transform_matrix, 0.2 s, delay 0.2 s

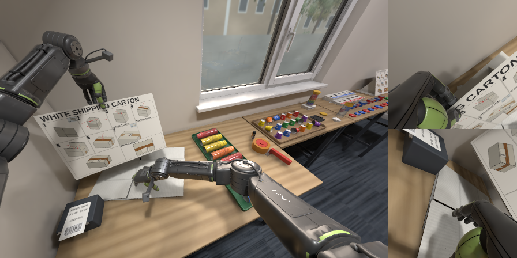R 455 199 58, 12 2 -99, 32 95 5, 96, tips 15 -9 124, 21 102 125, 4 102 125, -12 103 121, -27 98 105. L 630 333 409, -27 -9 -96, -91 -29 29, 0, tips 15 -38 123, 21 -50 125, 4 -50 125, -13 -48 122, -27 -48 109. Base. Head -5 38. Camera 112 -4 668, 79 -7 -62, -8 -100 0
right matrix: -0.942 0.316 0.116 0.455 0.320 0.947 0.017 0.199 -0.104 0.053 -0.993 0.058; gripper: 0.096; thumb: 0.015 -0.009 0.124; index: 0.021 0.102 0.125; middle: 0.004 0.102 0.125; ring: -0.012 0.103 0.121; little: -0.027 0.098 0.105
left matrix: 0.305 -0.913 -0.272 0.630 -0.952 -0.292 -0.086 0.333 -0.001 0.285 -0.959 0.409; gripper: 0.000; thumb: 0.015 -0.038 0.123; index: 0.021 -0.050 0.125; middle: 0.004 -0.050 0.125; ring: -0.013 -0.048 0.122; little: -0.027 -0.048 0.109
base: 0.000 0.000 0.000
head: -0.082 0.659

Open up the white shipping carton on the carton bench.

right matrix: -0.967 0.219 0.127 0.453 0.221 0.975 0.005 0.247 -0.123 0.033 -0.992 0.054; index: 0.021 0.102 0.126; middle: 0.004 0.101 0.126; ring: -0.012 0.102 0.121; little: -0.028 0.102 0.103
left matrix: 0.305 -0.912 -0.273 0.629 -0.952 -0.293 -0.085 0.332 -0.002 0.286 -0.958 0.411; thumb: 0.017 -0.069 0.107; index: 0.019 -0.025 0.110; middle: 0.005 -0.045 0.122; ring: -0.012 -0.043 0.120; little: -0.028 -0.049 0.109
head: -0.083 0.659
